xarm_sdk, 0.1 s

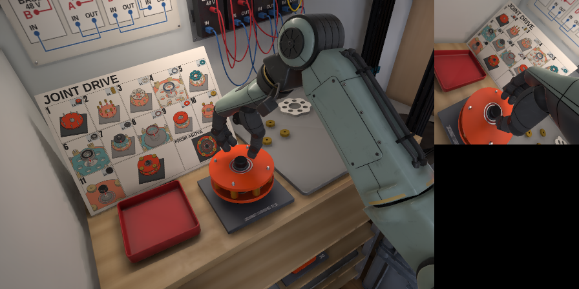R 547 42 138, 1 -1 -100, 92 38 0, 38, tips 19 28 149, 31 85 150, 8 85 150, -13 48 80. Base. Camera 155 265 504, 72 -31 -62, -48 -87 -11
arm.set_servo_cartesian([546.5, 42.5, 138.3, 179.9, 0.6, 112.4])
arm.set_gripper_position(280)
arm.move_thumb(19.5, 27.6, 148.5)
arm.move_index(31.2, 84.7, 149.7)
arm.move_middle(7.8, 84.6, 149.7)
arm.move_ring(-13.2, 48.1, 79.6)
base.move(0.0, 0.0, 0.0)

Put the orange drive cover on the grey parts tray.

arm.set_servo_cartesian([537.6, 55.4, 137.3, 180.0, 0.2, 112.1])
arm.move_thumb(18.7, 26.9, 148.5)
arm.move_index(31.3, 84.6, 149.7)
arm.move_middle(7.8, 84.5, 149.6)
arm.move_ring(-13.3, 48.6, 78.8)
base.move(0.1, 0.0, 0.0)
